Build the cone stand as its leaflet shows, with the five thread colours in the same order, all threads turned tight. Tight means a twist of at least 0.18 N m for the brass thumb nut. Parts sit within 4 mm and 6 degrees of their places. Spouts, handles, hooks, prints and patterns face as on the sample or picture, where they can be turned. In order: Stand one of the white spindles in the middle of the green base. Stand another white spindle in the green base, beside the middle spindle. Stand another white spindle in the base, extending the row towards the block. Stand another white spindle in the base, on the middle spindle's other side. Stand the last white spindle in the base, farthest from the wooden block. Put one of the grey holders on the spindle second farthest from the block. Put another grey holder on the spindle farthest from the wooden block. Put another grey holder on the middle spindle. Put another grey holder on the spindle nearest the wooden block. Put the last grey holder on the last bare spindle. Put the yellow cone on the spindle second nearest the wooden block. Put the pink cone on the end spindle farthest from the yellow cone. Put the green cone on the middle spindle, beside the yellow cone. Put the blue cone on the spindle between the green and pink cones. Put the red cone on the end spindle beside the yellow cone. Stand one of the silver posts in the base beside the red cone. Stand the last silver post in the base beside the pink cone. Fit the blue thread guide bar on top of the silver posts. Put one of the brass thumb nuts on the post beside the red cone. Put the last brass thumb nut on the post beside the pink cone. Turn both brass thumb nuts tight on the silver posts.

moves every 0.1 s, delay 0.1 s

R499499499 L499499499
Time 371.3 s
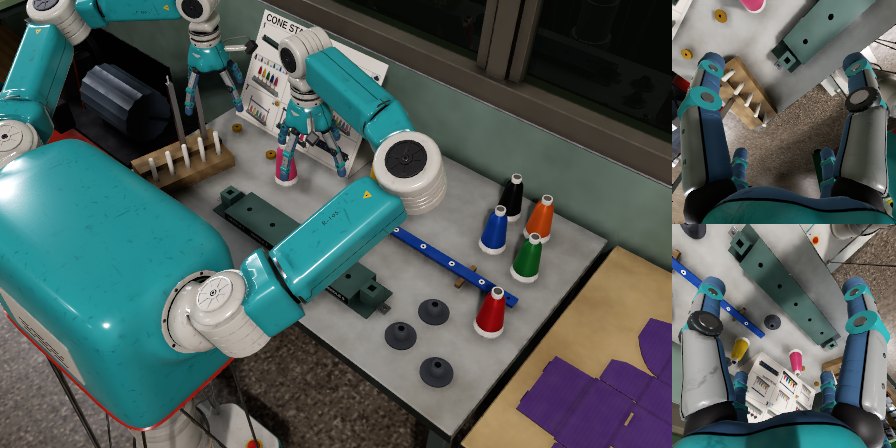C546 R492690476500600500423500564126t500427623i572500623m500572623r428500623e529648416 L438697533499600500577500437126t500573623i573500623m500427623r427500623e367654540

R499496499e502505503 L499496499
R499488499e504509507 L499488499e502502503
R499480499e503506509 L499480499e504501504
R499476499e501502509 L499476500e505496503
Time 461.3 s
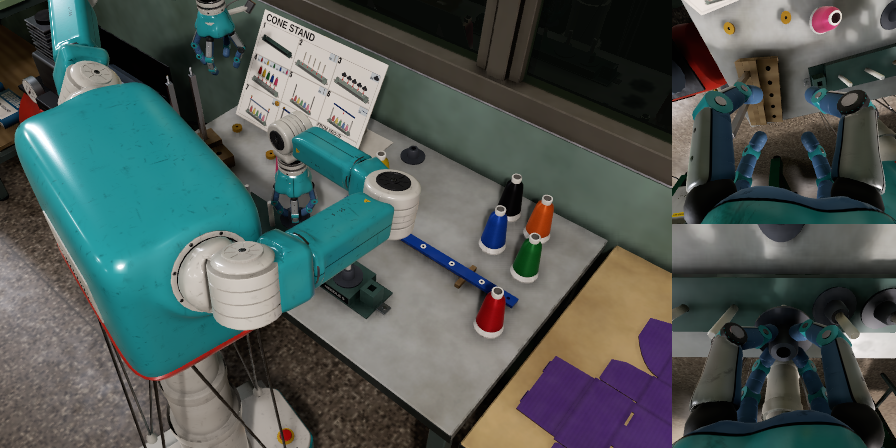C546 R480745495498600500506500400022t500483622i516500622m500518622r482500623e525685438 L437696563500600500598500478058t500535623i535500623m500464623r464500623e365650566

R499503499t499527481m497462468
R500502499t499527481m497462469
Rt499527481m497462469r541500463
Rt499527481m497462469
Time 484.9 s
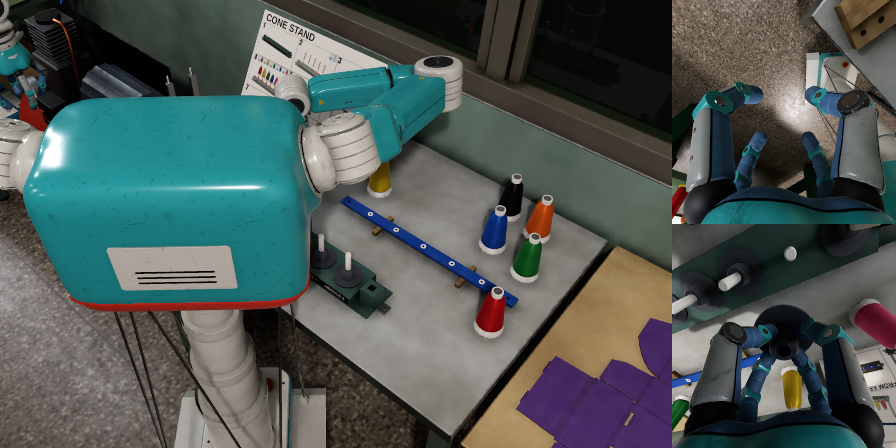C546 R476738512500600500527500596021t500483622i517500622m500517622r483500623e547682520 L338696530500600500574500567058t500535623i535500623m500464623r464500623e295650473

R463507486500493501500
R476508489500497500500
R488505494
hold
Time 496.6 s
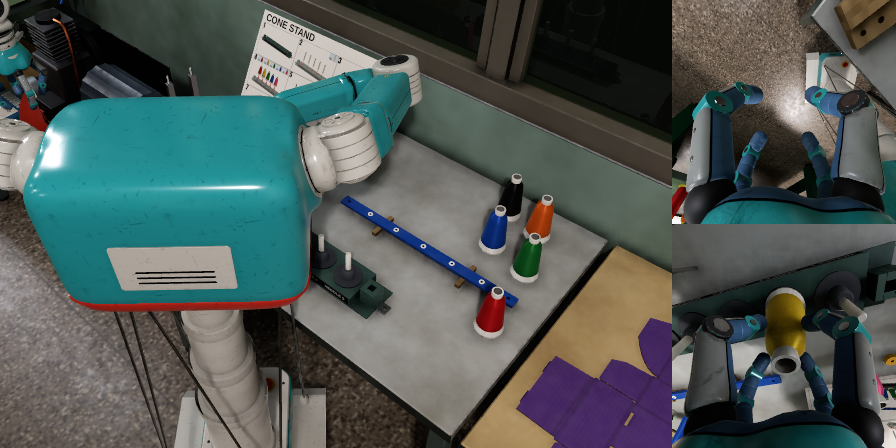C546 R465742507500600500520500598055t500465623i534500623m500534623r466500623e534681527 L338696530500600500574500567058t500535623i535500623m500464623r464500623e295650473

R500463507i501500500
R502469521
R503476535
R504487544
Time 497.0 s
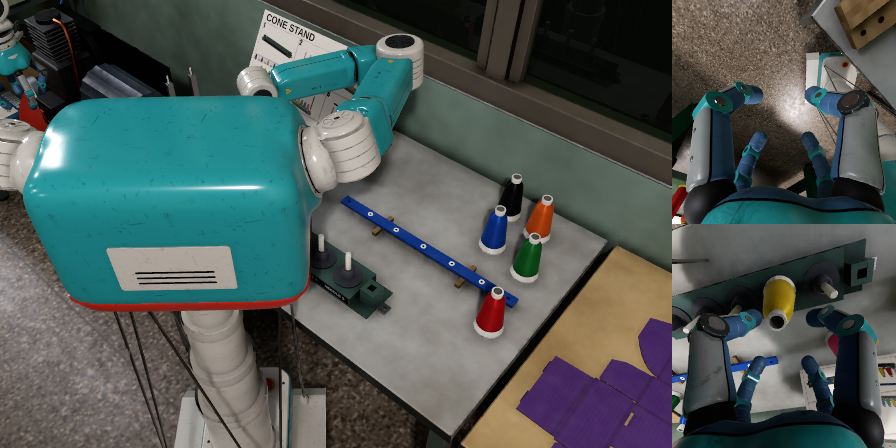C546 R465727514500600500520500598060t500464623i536500623m500537623r463500623e537671527 L338696530500600500574500567058t500535623i535500623m500464623r464500623e295650473

R504496548
R505505548
R506510548500500500500
R506513547
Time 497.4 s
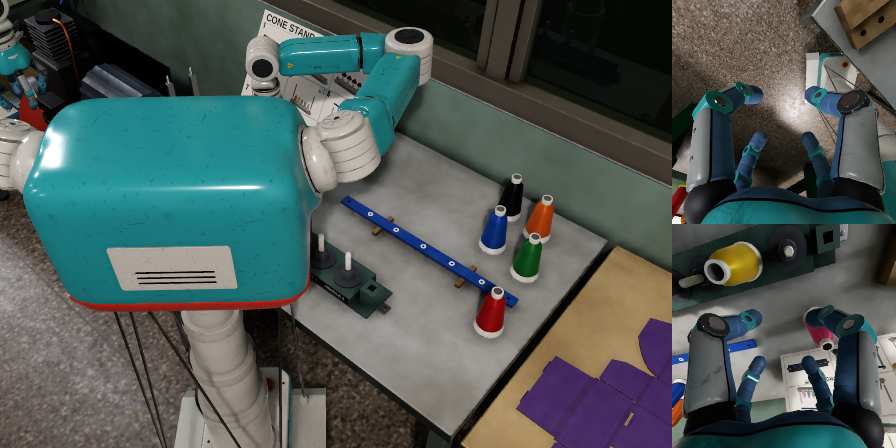C546 R467727535500600500520500598060t500464623i536500623m500537623r463500623e539671526 L338696530500600500574500567058t500535623i535500623m500464623r464500623e295650473

R505514545
R504512538
R503509530
R502505516
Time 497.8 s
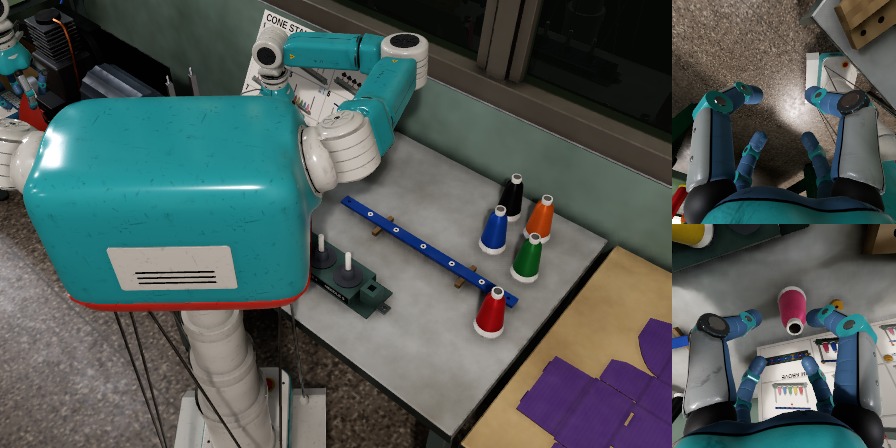C546 R469733554500600500520500598060t500464623i536500623m500537623r463500623e535674527 L338696530500600500574500567058t500535623i535500623m500464623r464500623e295650473

hold
hold
R500498499
R500500499t500505500i496500500m500496500r504500500
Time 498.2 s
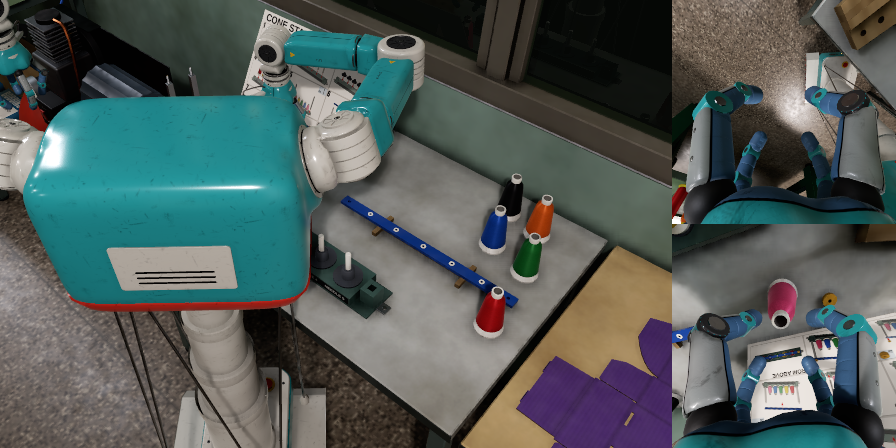C546 R469734556500600500520500598060t500464623i536500623m500537623r463500623e535674527 L338696530500600500574500567058t500535623i535500623m500464623r464500623e295650473

R500510498i495500500m500495500r505500500
R501521496t500505500i495500500
R501528497t500505500i495500500m500495500r505500500
R501530498t500505500i495500500m500495500r504500500
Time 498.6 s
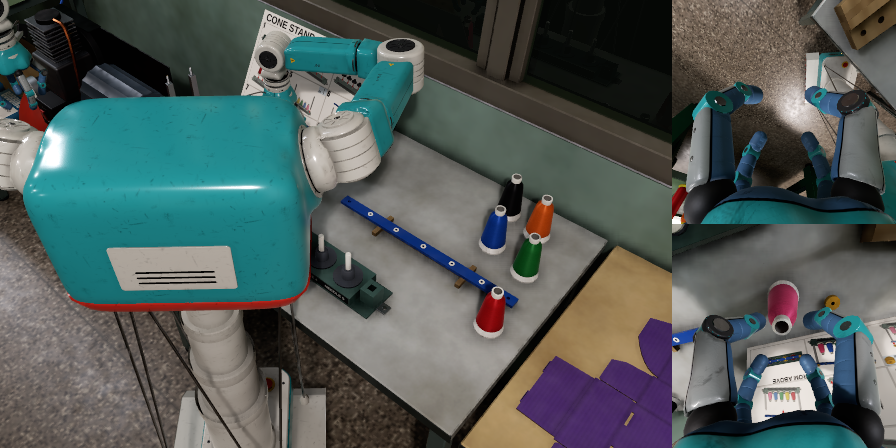C546 R470741556500600500520500598050t500469623i532500623m500532623r467500623e535679527 L338696530500600500574500567058t500535623i535500623m500464623r464500623e295650473

R500525499t500505500i495500500m500495500r504500500
R500518499t500505500i495500500m500495500r504500500
R500513499t500505500i495500500m500495500r504500500
R500510499t500505500i495500500m500495500r504500500
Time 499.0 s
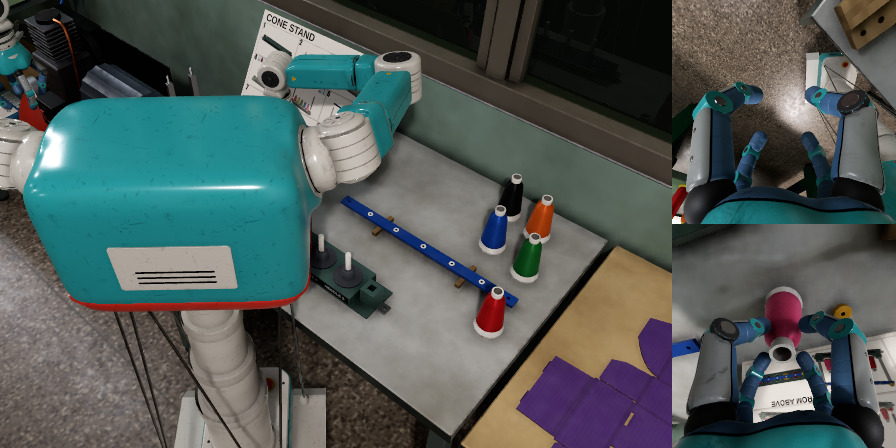C546 R470751556500600500520500598038t500475623i526500623m500527623r472500623e534684526 L338696530500600500574500567058t500535623i535500623m500464623r464500623e295650473

R500505500t500505500i495500500m500495500r504500500
Rt500502499i499500499m500498499r501500499
Rt500513494i482500492m500481492r518500493
Rt500524486i467500480m500466479r533500481
Rt500531479i460500470m500458469r540500471
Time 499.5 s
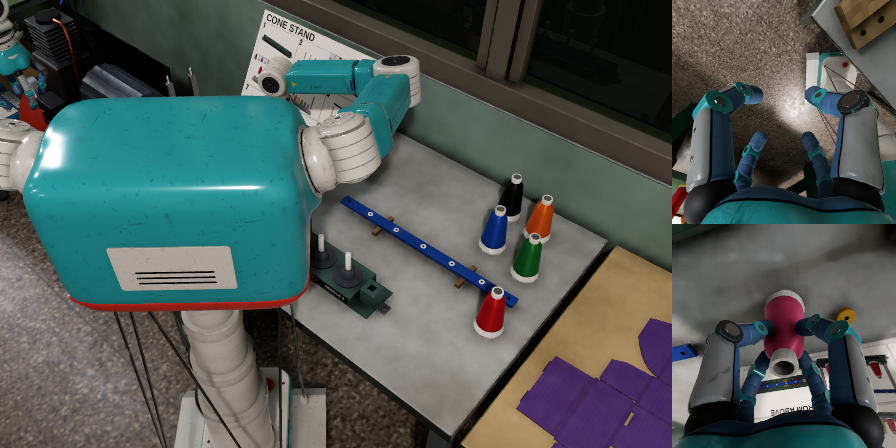C546 R470753556500600500520500598032t500479622i522500622m500524622r476500622e534685526 L338696530500600500574500567058t500535623i535500623m500464623r464500623e295650473

Rt500530480
Rr539500472
R500495499
R501488498
R503479496
R505474491
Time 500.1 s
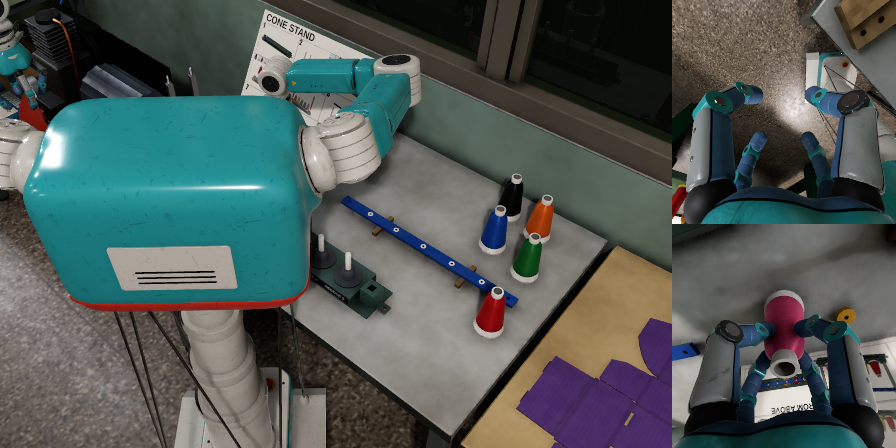C546 R470750555500600500520500598032t500479622i522500622m500524622r476500622e535682526 L338696530500600500574500567058t500535623i535500623m500464623r464500623e295650473

R510472481
R515471474
R516476474
R512483478
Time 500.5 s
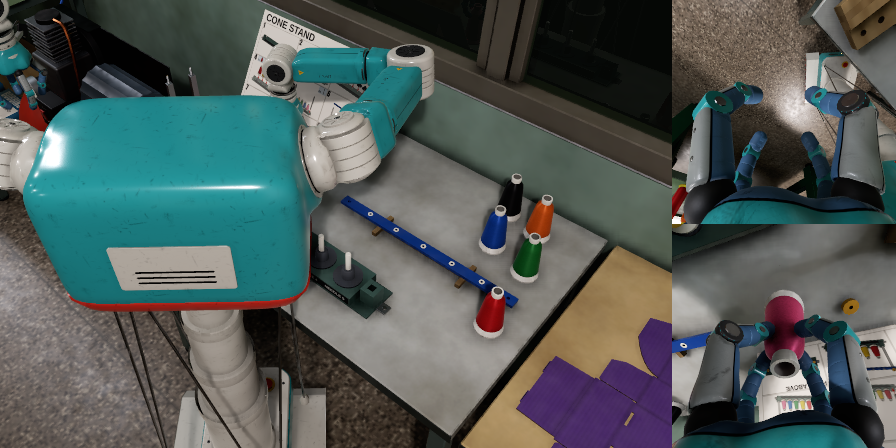C546 R475739547500600500520500598032t500479622i522500622m500524622r476500622e544676523 L338696530500600500574500567058t500535623i535500623m500464623r464500623e295650473

R507491487
hold
R500499499
hold
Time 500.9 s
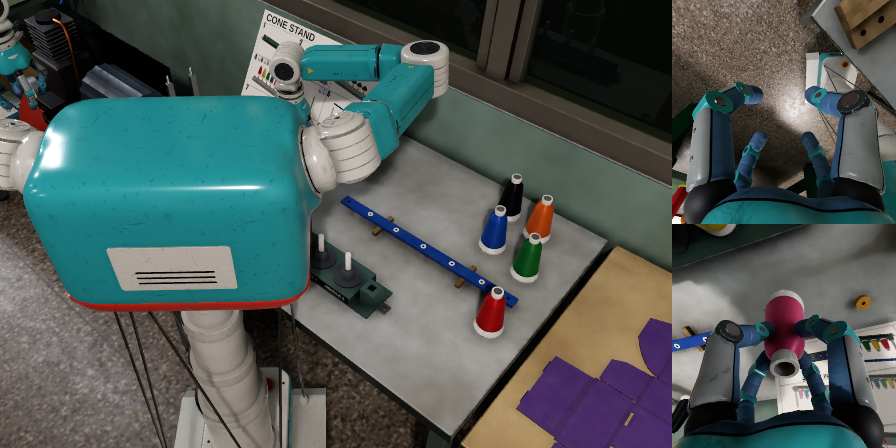C546 R478736542500600500520500598032t500479622i522500622m500524622r476500622e546674522 L338696530500600500574500567058t500535623i535500623m500464623r464500623e295650473

B499500499
B494500491
B485500475
L501498497 B475501457
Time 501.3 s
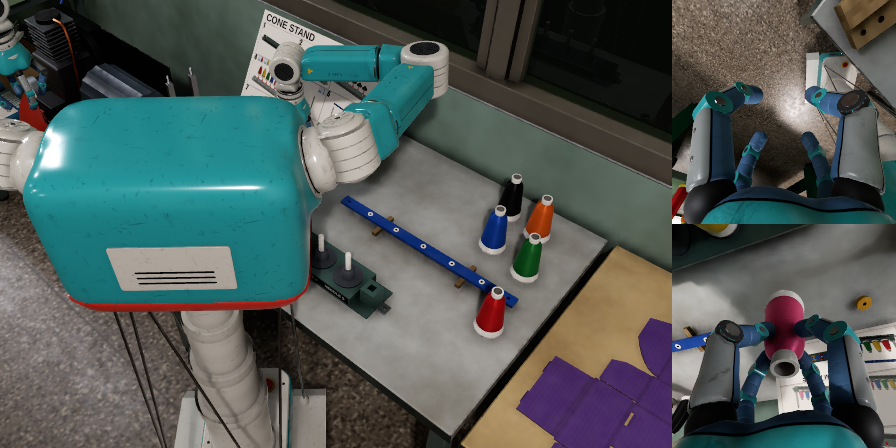C546 R479736541500600500522500598032t500479622i522500622m500524622r476500622e548675516 L339696531500600499575500566058t500535623i535500623m500464623r464500623e295650474

R501497496 B467500444
R501498497t500528482i462501471m500459469r539501473 B462499436
Ri462501471r539501473 L500499500 B460498428
Ri462501471r539501473 L501499501 B462497424
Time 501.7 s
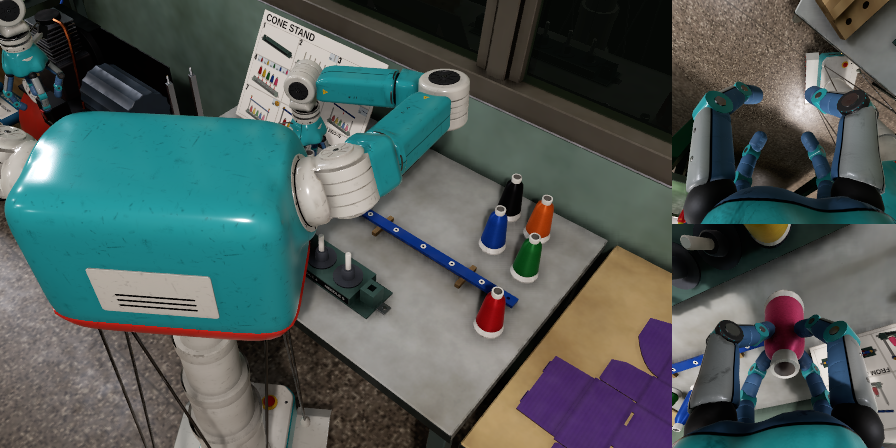C546 R490736518500600500535500594032t500479622i522500622m500524622r476500622e555675484 L350696527500600500583500555058t500535623i535500623m500464623r464500623e299650478

Ri461501471r539501473 B468496427
Ri461501471r539501473 B476495434
Ri461502471r539502473 B486494448
Ri461502471r539502473
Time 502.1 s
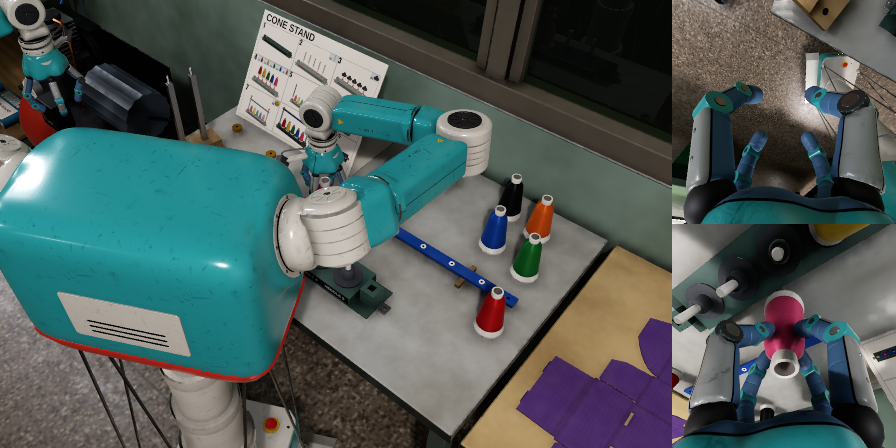C546 R499736498500600500547500588032t500479622i522500622m500524622r476500622e560675458 L362696526500600500590500543058t500535623i535500623m500464623r464500623e305650486

Ri461502471r539502473 L499500501
R498498502i462502471r539502473 L497500500
Ri461502471r539502473
Ri461502471r539502473
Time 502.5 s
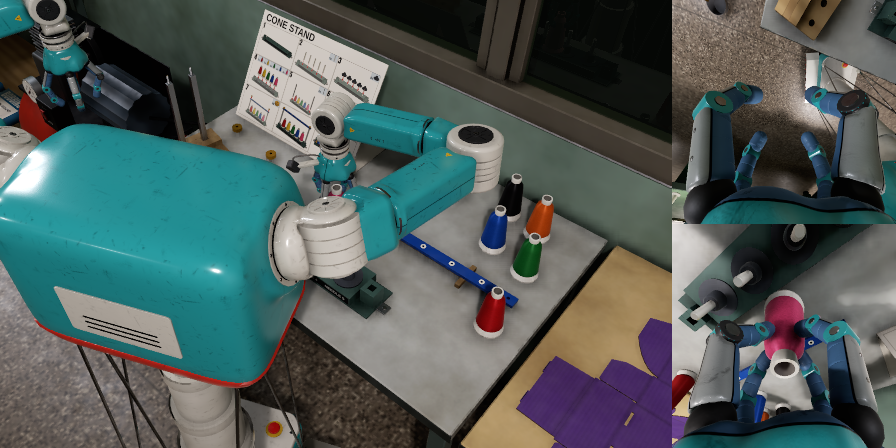C546 R502736497500600500551500586032t500479622i522500622m500524622r476500622e560674455 L366696530500600500592500539058t500535623i535500623m500464623r464500623e307650489

R500499499i461502471r539502473
Ri461502471r539502473 L500499501
Ri461502471r539502473
Ri461502471r539502473
